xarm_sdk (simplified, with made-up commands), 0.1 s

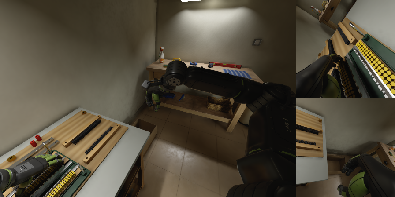R 467 -285 262, -1 0 -100, 100 0 -1, 30, tips 15 24 124, 24 69 125, 6 69 125, -10 40 66, -21 39 59. L 501 221 63, 20 15 -97, -59 81 1, 96, tips 17 27 115, 22 -123 114, 4 -122 116, -12 -116 116, -28 -113 96. Base. Camera 100 -45 589, 73 -42 -54, -50 -87 0
right.set_servo_cartesian([467.0, -284.7, 261.8, -179.6, 0.0, 90.0])
right.set_gripper_position(265)
right.move_thumb(15.0, 24.1, 124.2)
right.move_index(23.8, 68.9, 125.0)
right.move_middle(6.4, 69.2, 125.4)
right.move_ring(-9.6, 40.2, 66.3)
right.move_little(-21.3, 38.8, 59.2)
left.set_servo_cartesian([501.0, 221.3, 63.1, 179.4, 14.4, -144.3])
left.set_gripper_position(850)
left.move_thumb(16.5, 26.7, 114.5)
left.move_index(21.7, -122.6, 113.7)
left.move_middle(4.3, -122.2, 115.8)
left.move_ring(-12.3, -116.4, 115.9)
left.move_little(-28.3, -112.6, 95.6)
base.move(0.0, 0.0, 0.0)

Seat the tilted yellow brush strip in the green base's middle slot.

right.set_servo_cartesian([466.9, -284.7, 261.9, -179.7, 0.1, 90.0])
right.set_gripper_position(266)
right.move_thumb(15.5, 24.6, 124.1)
right.move_index(23.7, 69.0, 125.0)
right.move_middle(6.4, 69.3, 125.3)
right.move_ring(-9.7, 40.2, 66.5)
right.move_little(-21.1, 38.7, 59.2)
left.set_servo_cartesian([505.8, 223.6, 65.1, 179.7, 14.4, -144.3])
left.move_thumb(13.6, 24.1, 115.6)
left.move_index(21.7, -115.3, 116.8)
left.move_middle(4.6, -115.3, 117.5)
left.move_ring(-12.3, -116.2, 116.0)
